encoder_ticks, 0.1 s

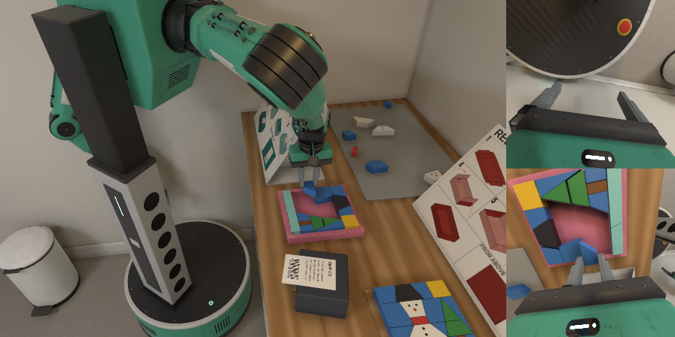R joints 74 127 -127 135 -123 50 159, 117 -516 937, 0 0 -100, -63 78 0, 28. L joints -27 15 -26 66 1 -36 69, 85 241 467, -1 0 -100, -64 76 0, 110. Torso joints 782. Base. Camera -564 -813 1593, 63 45 -63, 55 -83 -5
2892,3490,608,3585,646,2620,3855,28,1744,2214,1749,2802,2058,1634,2835,110,782,0,0,2048

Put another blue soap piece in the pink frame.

2895,3484,600,3583,641,2620,3861,23,1744,2214,1749,2802,2059,1634,2835,110,782,0,0,2048
